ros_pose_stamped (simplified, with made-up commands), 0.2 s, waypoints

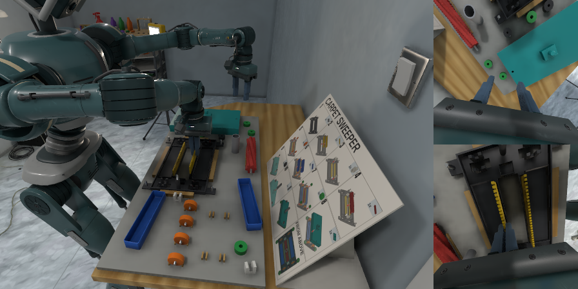R 398 8 63, 0 0 -100, -100 0 0, 3. L 532 262 162, 0 0 -100, -71 71 0, 49. Base. Camera 553 -662 543, -10 83 -55, 99 12 0
right_pose: {position: {x: 0.3977, y: 0.0078, z: 0.0631}, orientation: {x: -0.708, y: 0.706, z: 0.000, w: 0.001}}
right_gripper: {position: 0.0027}
left_pose: {position: {x: 0.5322, y: 0.2615, z: 0.1623}, orientation: {x: 0.383, y: -0.924, z: -0.001, w: 0.001}}
left_gripper: {position: 0.0489}
base: {forward: 0.0000, left: 0.0000, turn_left: 0.000}

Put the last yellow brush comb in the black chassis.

right_pose: {position: {x: 0.3982, y: 0.0070, z: 0.0561}, orientation: {x: -0.708, y: 0.706, z: -0.001, w: 0.001}}
right_gripper: {position: 0.0000}
